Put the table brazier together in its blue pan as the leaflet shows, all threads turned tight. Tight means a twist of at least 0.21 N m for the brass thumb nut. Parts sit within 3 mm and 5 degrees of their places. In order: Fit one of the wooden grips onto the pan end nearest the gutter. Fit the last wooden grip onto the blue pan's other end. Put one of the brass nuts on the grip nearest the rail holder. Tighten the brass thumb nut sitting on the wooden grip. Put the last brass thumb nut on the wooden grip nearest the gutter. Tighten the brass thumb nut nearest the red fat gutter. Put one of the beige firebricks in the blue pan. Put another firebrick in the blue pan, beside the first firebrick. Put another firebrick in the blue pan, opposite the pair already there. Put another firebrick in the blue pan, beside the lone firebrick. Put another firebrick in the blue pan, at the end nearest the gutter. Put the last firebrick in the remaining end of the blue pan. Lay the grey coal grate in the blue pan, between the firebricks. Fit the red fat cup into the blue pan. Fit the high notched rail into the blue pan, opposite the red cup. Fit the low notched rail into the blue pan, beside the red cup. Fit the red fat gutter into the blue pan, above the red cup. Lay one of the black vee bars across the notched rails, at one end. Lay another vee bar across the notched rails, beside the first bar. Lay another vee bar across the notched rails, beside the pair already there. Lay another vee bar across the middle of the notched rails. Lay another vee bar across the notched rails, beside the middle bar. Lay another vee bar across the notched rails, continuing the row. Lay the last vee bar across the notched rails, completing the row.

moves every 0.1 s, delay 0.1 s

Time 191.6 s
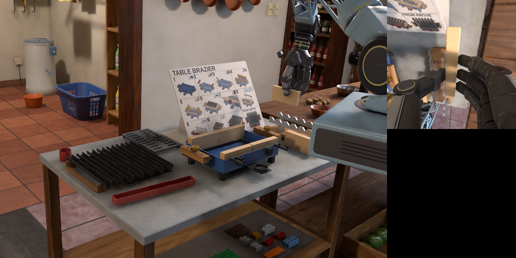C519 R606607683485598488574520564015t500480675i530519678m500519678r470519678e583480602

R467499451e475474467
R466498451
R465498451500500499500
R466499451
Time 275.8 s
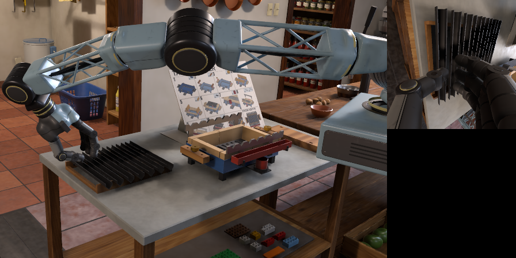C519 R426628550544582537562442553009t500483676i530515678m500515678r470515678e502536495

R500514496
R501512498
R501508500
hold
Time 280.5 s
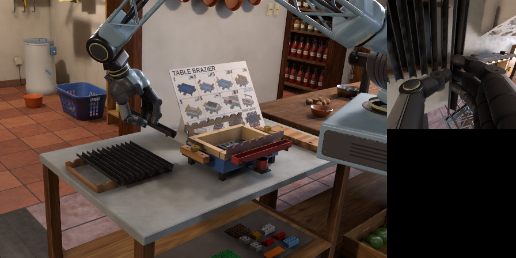C519 R471606568536587534566450556000t500489674i530510677m500509678r470509677e521480484

R553499526499501501500
R554499527499501502500
R554499527499500502500
R553499527499500502500
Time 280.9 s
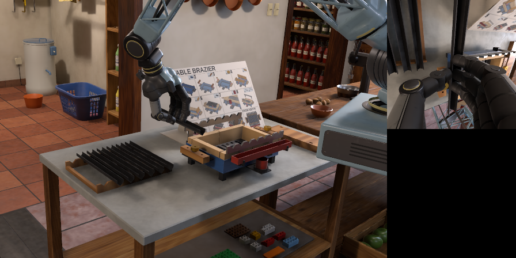C519 R495606579533588533568454557000t500489674i530510677m500509678r470509677e527469488

R553499526
R553499527499500501500
R553498526499500502500
R553499527
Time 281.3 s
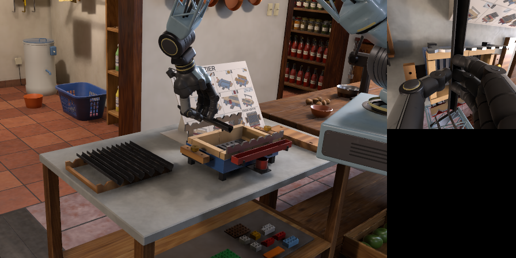C519 R517606589531590532569456558000t500489674i530510677m500509678r470509677e533461496

R553499527500500501500
R553499526500500501500
R553499526499501502500
R553499526
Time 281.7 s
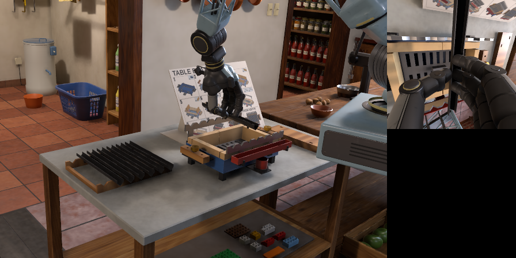C519 R538606599528591531570458558000t500489674i530510677m500509678r470509677e539455506

R549501525
R543502521500500501500
R529507514
R515512507
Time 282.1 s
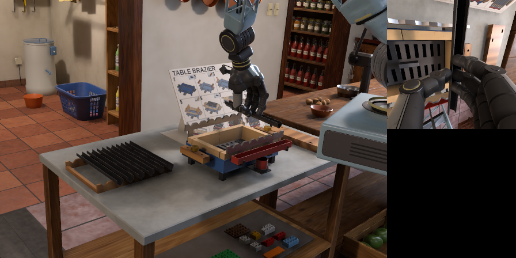C519 R556606608527591530571460558000t500489674i530510677m500509678r470509677e546451519

R504512502
hold
hold
hold
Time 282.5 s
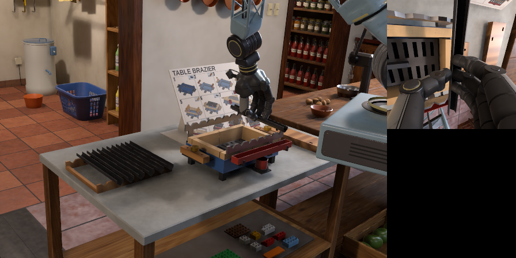C519 R562611610527592530571460558000t500489674i530510677m500509678r470509677e545452524

hold
hold
R499504497501500498500
R497508496503499496500
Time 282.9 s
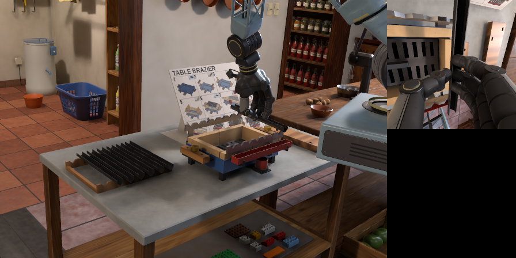C519 R562610610527592530571460558000t500489674i530510677m500509678r470509677e545452523

R497510496
R498509498
R502506500
hold
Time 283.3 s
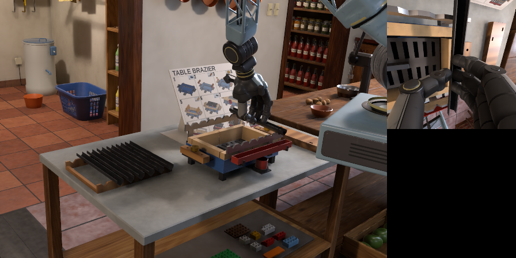C519 R562614609530590532569456557000t500489674i530510677m500509678r470509677e539457520

hold
hold
Rt500513494i500492497m500491496r500492497
Rt500505498i500497499m500497499r500497499
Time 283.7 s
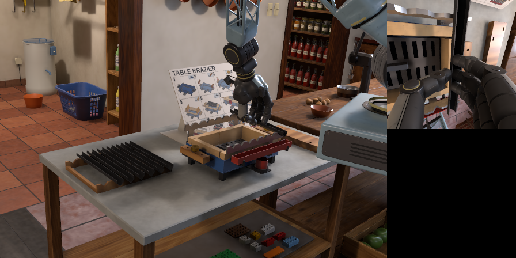C519 R562614609530590533569456557000t500489674i530510677m500509678r470509677e539458520

Rt500499500i500501500m500501500r500501500
hold
Rt500499500i500501500m500501500r500501500
Rt500499500i500501500m500501500r500501500
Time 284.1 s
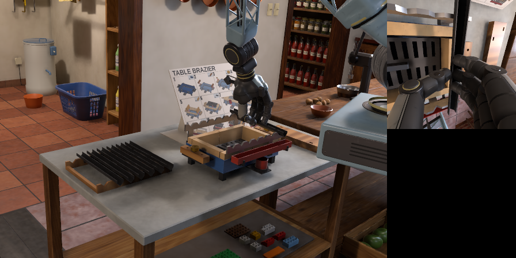C519 R562614609530590533569456557000t500488675i530511677m500510678r470510678e539458520

Rt500498500i500502500m500502500r500503500
Rt500498500i500503500m500503500
Rr500503500
hold
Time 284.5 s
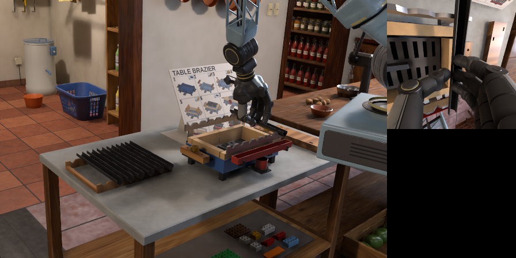C519 R562614609530590533569456557002t500486675i530513677m500512678r470512677e539458520

Ri500502500m500502500
R499500500m500502500r500502500
Rt500501499
R499500499
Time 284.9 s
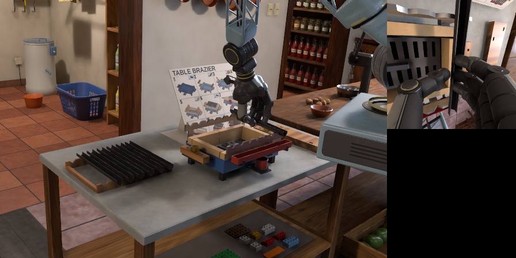C519 R561614609530590532569456557004t500486675i530514677m500513677r470513677e539458520

hold
hold
R500500500
Ri500499500
R499495500m500499500r500499500
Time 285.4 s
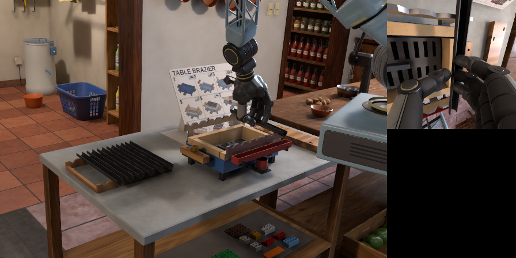C519 R561614609530590532569456557004t500487674i530515677m500514678r470514677e539458520

R497487499
R488483494i500499500
R476485488500500499500t500498501m500501500r500501500
R462491482t500497502i500500501r500501501
